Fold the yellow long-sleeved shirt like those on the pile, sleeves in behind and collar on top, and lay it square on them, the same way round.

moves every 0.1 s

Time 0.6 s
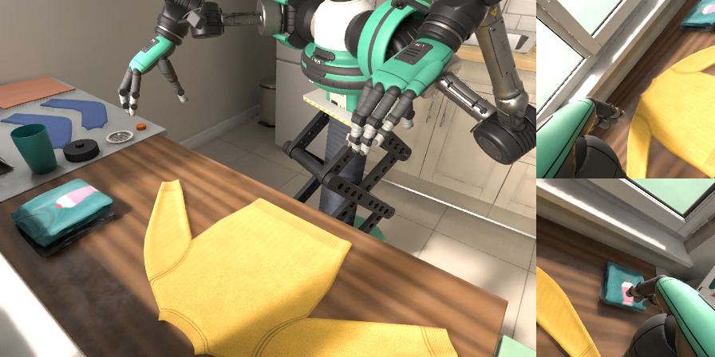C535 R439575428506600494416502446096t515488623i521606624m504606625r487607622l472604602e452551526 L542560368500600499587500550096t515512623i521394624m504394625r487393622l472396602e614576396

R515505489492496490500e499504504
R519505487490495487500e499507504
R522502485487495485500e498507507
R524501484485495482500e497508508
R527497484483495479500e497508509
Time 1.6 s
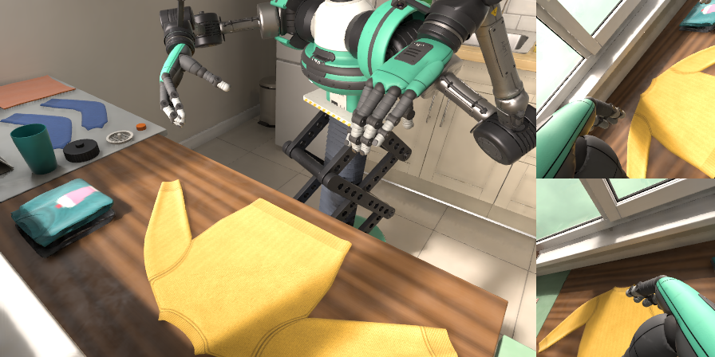C535 R467563410573545449435524428096t515488623i521606624m504606625r487607622l472604602e450560534 L542560368500600499587500550096t515512623i521394624m504394625r487393622l472396602e614576396

R507459496476505463500e499514515
R496455500476508461500e500514516
R483455505477510458500e500515516
R469456510477513456500e501514517
R454464516478516454500e502515518
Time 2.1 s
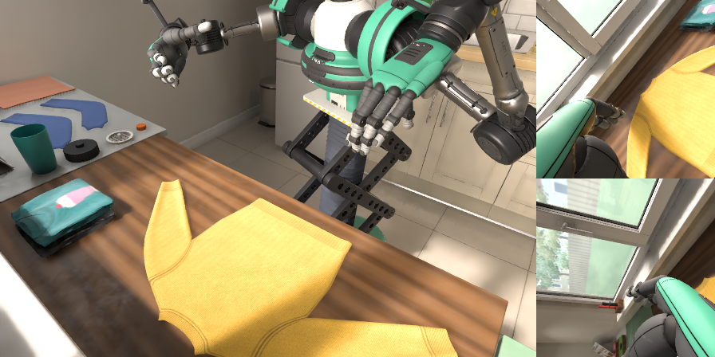C535 R459536412564462433445539426096t515488623i521606624m504606625r487607622l472604602e450567543 L542559368500600499587500550096t515512623i521394624m504394625r487393622l472396602e614576396

R441473522479518453500e503515518
R431487528482520453500
R424504533484522452500
R423521539486525452500e505515518
R425538546488527452500e506515518
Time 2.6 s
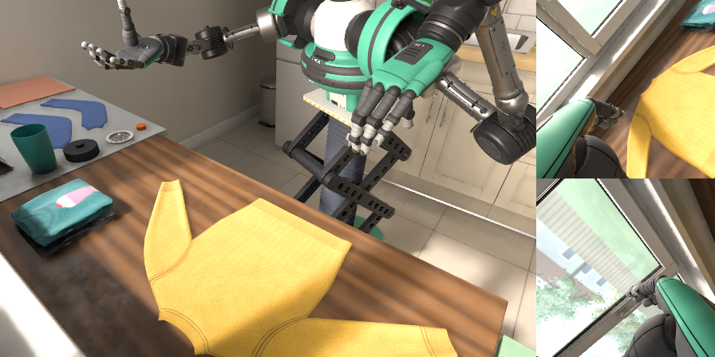C535 R417535430478421443460560431096t515488623i521606624m504606625r487607622l472604602e451573553 L542560368500600499587500550096t515512623i521394624m504394625r487393622l472396602e614576396

R431554551491529453500
R439565555493530452500
R449569555494530451500
R460566550494530452500
R474563545495529453500
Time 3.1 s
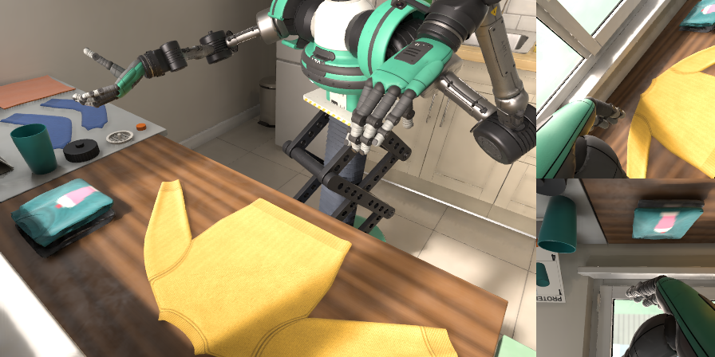C535 R387568457409465480484577438096t515488623i521606624m504606625r487607622l472604602e454578559 L542559368500600499587500550096t515512623i521394624m504394625r487393622l472396602e614576396

R488561538495526454500
R497553529494522456500e499500489
R501544520492518459500e498498488
R505536512490515461500e498499488
R511530507490513463500e499500488
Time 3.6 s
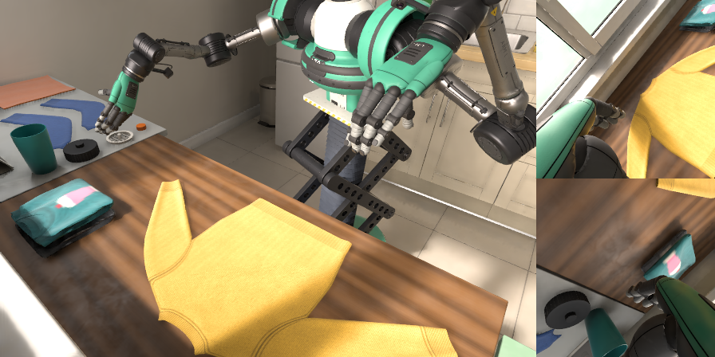C535 R386601473414549517522564427096t515488623i521606624m504606625r487607622l472604602e454579554 L542560368500600499587500550096t515512623i521394624m504394625r487393622l472396602e614576396

R516523503490511465500e499499489
R519517500490509467500e499499490
R521512497491508469500e500500491
R522507496491506472500e500500491
R521502495491505474500e500500493
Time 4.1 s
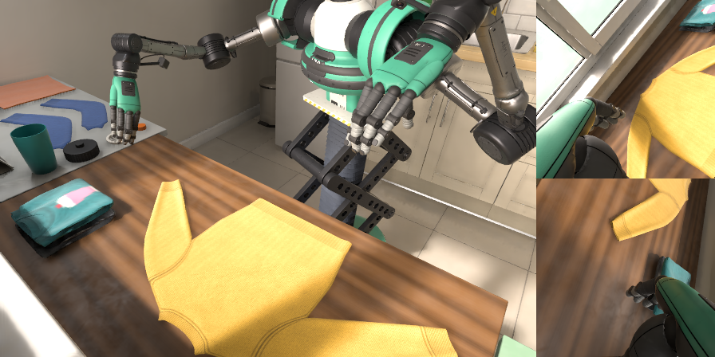C535 R398609472459590514540531414096t515488623i521606624m504606625r487607622l472604602e453579549 L542559368500600499587500550096t515512623i521394624m504394625r487393622l472396602e614576396

R519499495492504477500e500499493
R518497494493503480500e500499493
R515495495494502482500e500499495
R513495496494501485500e500500496
R510495497495500488500
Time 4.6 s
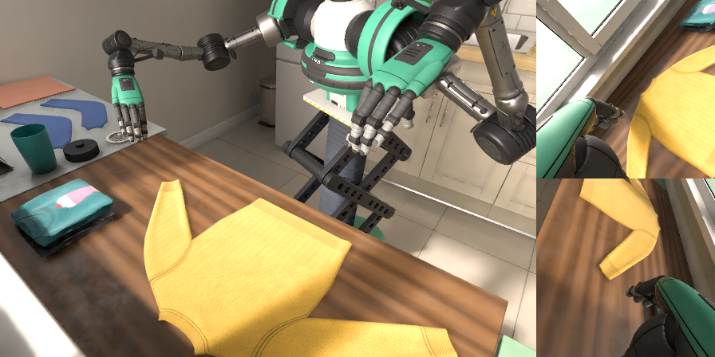C535 R408608469492600503543506410096t515488623i521606624m504606625r487607622l472604602e454579546 L542559368500600499587500550096t515512623i521394624m504394625r487393622l472396602e614576396

R507495498496500491500
R505497499498501494500
R503498499499501497500
hold
hold
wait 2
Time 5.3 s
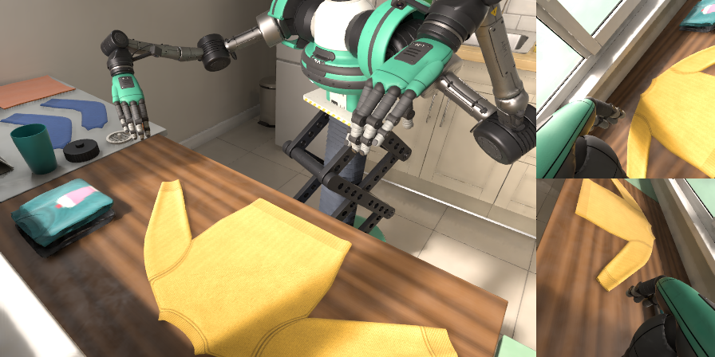C535 R410607468500600500542500409096t515488623i521606624m504606625r487607622l472604602e454579545 L542560368500600499587500550096t515512623i521394624m504394625r487393622l472396602e614576396

L499502500501501500500
L496507500502501500500
L493512500503502501500e495509501
L490516501504503501500e492513501
L486519502505504501500e491514501
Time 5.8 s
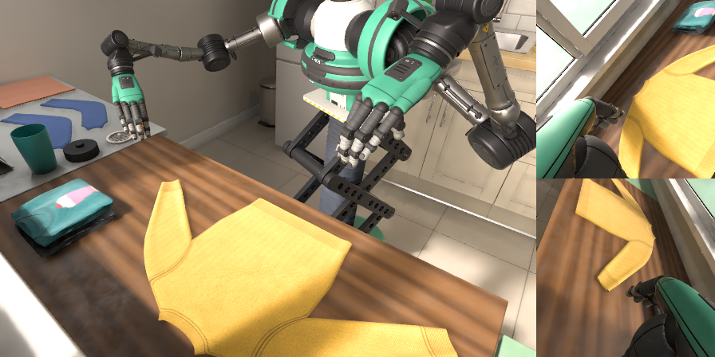C535 R410607468500600500542500409096t515488623i521606624m504606625r487607622l472604602e454579545 L539564368500600504588499547096t515512623i521394624m504394625r487393622l472396602e612580397

L482523503505505501500e489515502
L478526505506507502500e487519503
L473529509507508502500e484519503
L468531514507510502500e481521503
L463531519507511503500e477522504
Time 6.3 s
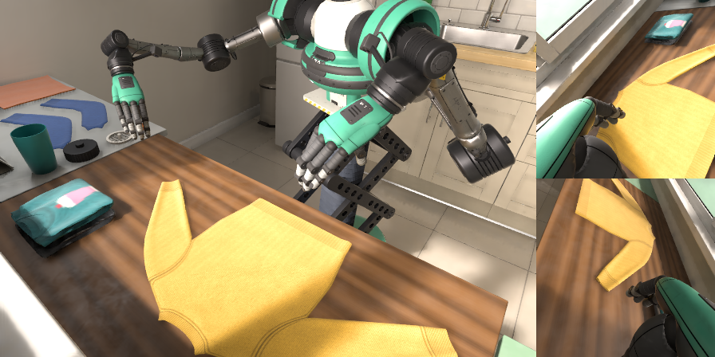C535 R410607468500600500542500409096t515488623i521606624m504606625r487607622l472604602e454579545 L524581374499598517595496532096t515512623i521394624m504394625r487393622l472396602e604589398

L458531525507513503500e474522505
L454530531507515504500e470521505
L450527539506516504500e467520506
L448524546505517504500e464519506
L447519553504519505500e462516507
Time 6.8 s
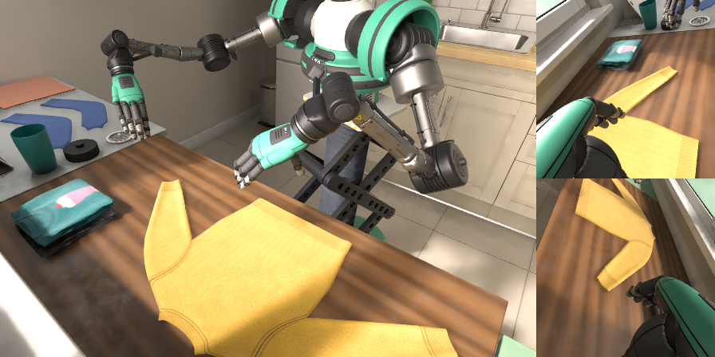C535 R410606468500600500542500409096t515488623i521606624m504606625r487607622l472604602e454579545 L500595391500596528600498505096t515512623i521394624m504394625r487393622l472396602e587599400

L448517560503520505500e460513508
L451512566501521505500
L456508570499522506500
L461506573498522506500e460503510
L467504574497522506500e461499510
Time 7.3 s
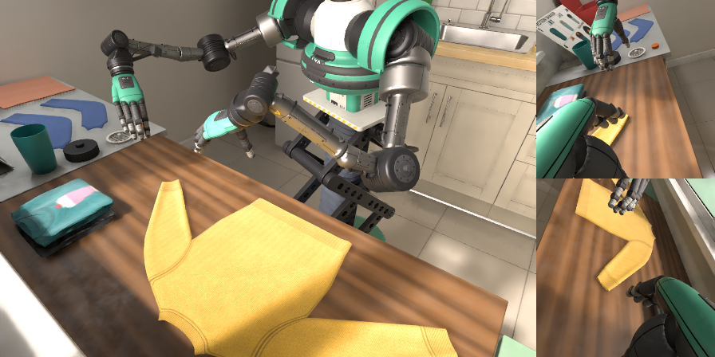C535 R410607468500600500542500409096t515488623i521606624m504606625r487607622l472604602e454579545 L473602431505596527592506461096t515512623i521394624m504394625r487393622l472396602e564603404

L473503573496521506500e463497510
L480502571495520506500e465495511
L487503566494519505500e467493511
L492503561494518505500e471492510
L496505555494517505500e474491509
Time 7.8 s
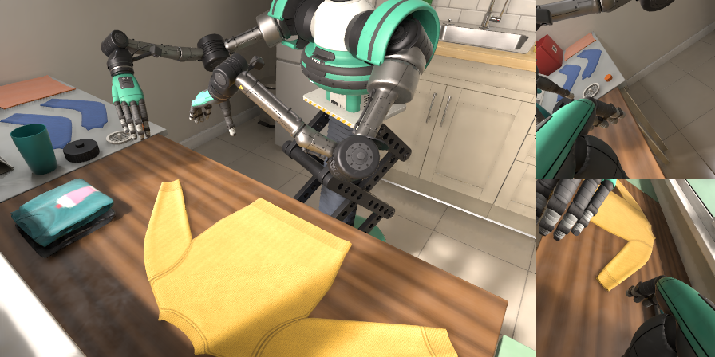C535 R410607468500600500542500409096t515488623i521606624m504606625r487607622l472604602e454579545 L464605466505599514570506429096t515512623i521394624m504394625r487393622l472396602e545600410

L499505547493515505500e477491509
L502506540494513504500e481492508
L503506533495511503500e484493507
L503505525495509503500e488493506
L503503519496507503500e491495504
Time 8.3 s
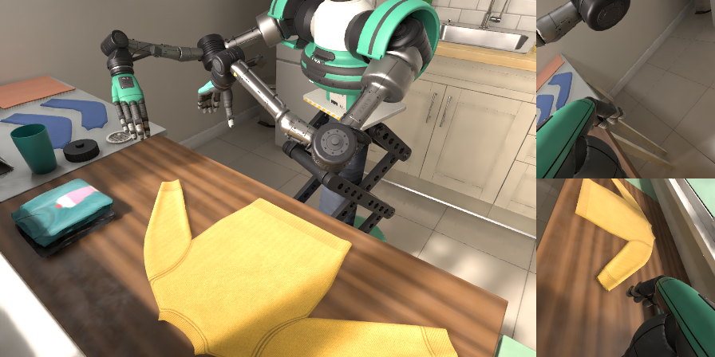C535 R410607468500600500542500409096t515488623i521606624m504606625r487607622l472604602e454579545 L464608483501600502554501416096t515512623i521394624m504394625r487393622l472396602e534595414

L502502512498505502500e495497503
R500500500 L501502506e497499501
hold
hold
hold
L501499500
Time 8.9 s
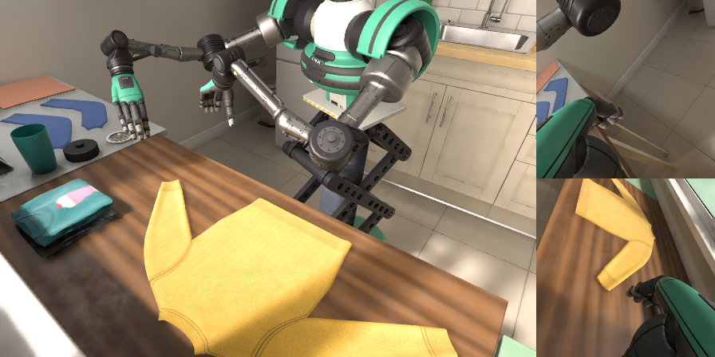C535 R410607468500600500542500409096t515488623i521606624m504606625r487607622l472604602e454579545 L464609487500600500550500414096t515512623i521394624m504394625r487393622l472396602e532594415

B501502503
B504509513
B510520529
B515531544
B518540556
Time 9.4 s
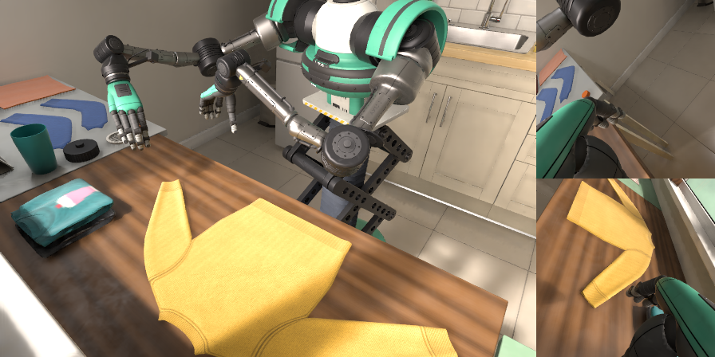C535 R415606448500600499550499413096t515488623i521606624m504606625r487607622l472604602e452579527 L467609471500600499557500418096t515512623i521394624m504394625r487393622l472396602e541594404

B519546564
B520547566
B519544562
B517538554
B513529542
